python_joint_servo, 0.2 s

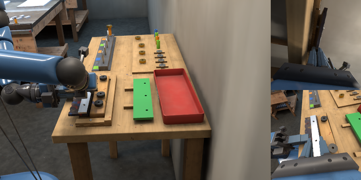R joints -21 26 53 51 -83 82, 485 125 53, -27 72 -64, 93 36 0, 25. L joints -46 -10 67 -103 -70 35, 441 139 30, 93 36 -1, 1 1 100, 6. Torso joints 797. Base. Camera 928 -584 492, -31 82 -48, 94 33 -4
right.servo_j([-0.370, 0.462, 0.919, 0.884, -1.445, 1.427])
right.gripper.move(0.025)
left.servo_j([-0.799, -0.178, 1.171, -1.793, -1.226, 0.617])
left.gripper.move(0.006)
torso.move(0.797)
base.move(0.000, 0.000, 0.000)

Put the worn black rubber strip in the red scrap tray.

right.servo_j([-0.370, 0.454, 0.957, 0.881, -1.464, 1.450])
right.gripper.move(0.000)
left.servo_j([-0.800, -0.178, 1.170, -1.796, -1.228, 0.620])
left.gripper.move(0.000)
